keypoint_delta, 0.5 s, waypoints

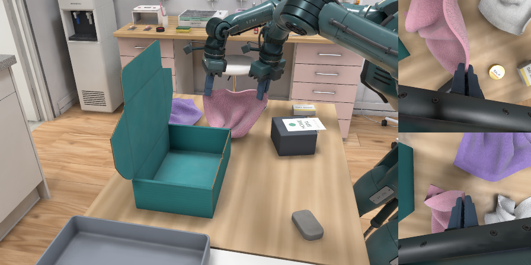R 13 480 1111, -18 98 -3, -16 0 99, 3. L 184 472 1052, -12 98 14, 78 1 63, 3. Base. Camera 1411, -2 50 87, 100 3 0

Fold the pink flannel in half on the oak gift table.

R500489500499500504501500496 L500489500497500497504500503 B500500500
